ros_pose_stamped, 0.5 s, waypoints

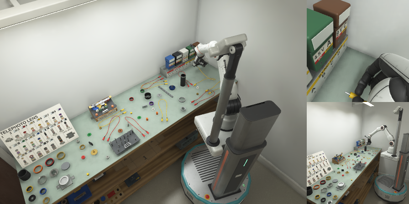R 785 -93 898, 20 32 -93, 35 -91 -23, 0, tips 25 53 155, 27 78 158, 9 64 89, -15 61 79, -31 60 72. Base. Camera -701 665 2110, 68 -14 -72, -26 -96 -7
pose: {position: {x: 0.7845, y: -0.0925, z: 0.8978}, orientation: {x: -0.968, y: -0.163, z: -0.129, w: 0.142}}
gripper: {position: 0.0000}
thumb: {thumb_x: 0.0245, thumb_y: 0.0530, thumb_z: 0.1551}
index: {index_x: 0.0269, index_y: 0.0778, index_z: 0.1575}
middle: {middle_x: 0.0092, middle_y: 0.0639, middle_z: 0.0886}
ring: {ring_x: -0.0145, ring_y: 0.0613, ring_z: 0.0790}
little: {little_x: -0.0313, little_y: 0.0596, little_z: 0.0719}
base: {forward: 0.0000, left: 0.0000, turn_left: 0.000}

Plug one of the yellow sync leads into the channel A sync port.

pose: {position: {x: 0.8109, y: -0.0638, z: 0.8337}, orientation: {x: -0.969, y: -0.164, z: -0.123, w: 0.135}}
gripper: {position: 0.0006}
thumb: {thumb_x: 0.0262, thumb_y: 0.0650, thumb_z: 0.1491}
index: {index_x: 0.0283, index_y: 0.0672, index_z: 0.1514}
middle: {middle_x: 0.0092, middle_y: 0.0640, middle_z: 0.0890}
ring: {ring_x: -0.0151, ring_y: 0.0611, ring_z: 0.0791}
little: {little_x: -0.0306, little_y: 0.0595, little_z: 0.0715}
